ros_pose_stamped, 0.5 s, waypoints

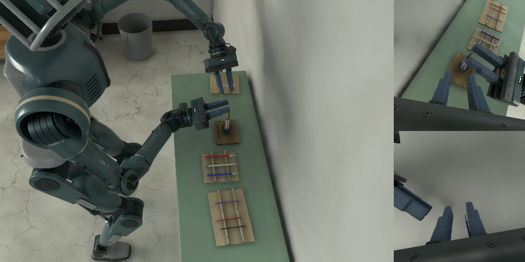R 538 24 146, 95 2 31, 3 -100 0, 25. L 548 89 162, 17 -64 -75, -97 -26 0, 28. Base. Camera 374 -865 1154, 4 61 -79, 100 -8 0
right_pose: {position: {x: 0.5385, y: 0.0237, z: 0.1458}, orientation: {x: -0.587, y: -0.007, z: -0.810, w: 0.011}}
right_gripper: {position: 0.0246}
left_pose: {position: {x: 0.5482, y: 0.0895, z: 0.1623}, orientation: {x: 0.742, y: -0.570, z: 0.280, w: 0.216}}
left_gripper: {position: 0.0275}
base: {forward: 0.0000, left: 0.0000, turn_left: 0.000}

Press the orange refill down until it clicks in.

right_pose: {position: {x: 0.5385, y: 0.0237, z: 0.1358}, orientation: {x: -0.589, y: -0.007, z: -0.808, w: 0.011}}
left_pose: {position: {x: 0.5485, y: 0.0896, z: 0.1620}, orientation: {x: 0.742, y: -0.570, z: 0.280, w: 0.216}}
base: {forward: 0.0001, left: -0.0001, turn_left: -0.001}
